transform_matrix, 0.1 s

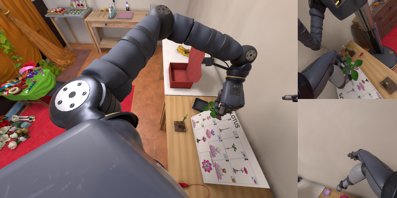R 568 -84 580, 71 33 -62, 65 -64 41, 96, tips 15 -12 123, 21 106 124, 4 106 125, -13 107 122, -28 104 102. L 467 61 398, -3 -6 -100, 78 62 -6, 0, tips 17 -36 106, 18 -57 108, 6 -43 67, -10 -41 60, -21 -41 55. Base. Head 52 55. Camera 95 58 817, 35 45 -82, 79 -61 0
right matrix: 0.259 0.654 0.711 0.568 0.697 -0.636 0.331 -0.084 0.668 0.410 -0.621 0.580; gripper: 0.096; thumb: 0.015 -0.012 0.123; index: 0.021 0.106 0.124; middle: 0.004 0.106 0.125; ring: -0.013 0.107 0.122; little: -0.028 0.104 0.102
left matrix: -0.621 0.783 -0.032 0.467 0.784 0.618 -0.062 0.061 -0.028 -0.064 -0.998 0.398; gripper: 0.000; thumb: 0.017 -0.036 0.106; index: 0.018 -0.057 0.108; middle: 0.006 -0.043 0.067; ring: -0.010 -0.041 0.060; little: -0.021 -0.041 0.055
base: 0.000 0.000 0.000
head: 0.909 0.963

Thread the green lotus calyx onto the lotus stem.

right matrix: 0.258 0.654 0.711 0.568 0.697 -0.636 0.332 -0.085 0.669 0.410 -0.620 0.581
left matrix: -0.620 0.784 -0.032 0.466 0.784 0.618 -0.060 0.060 -0.027 -0.062 -0.998 0.399; thumb: 0.018 -0.037 0.105; index: 0.019 -0.054 0.106; middle: 0.006 -0.044 0.068; ring: -0.011 -0.041 0.060
base: 0.000 0.000 0.079
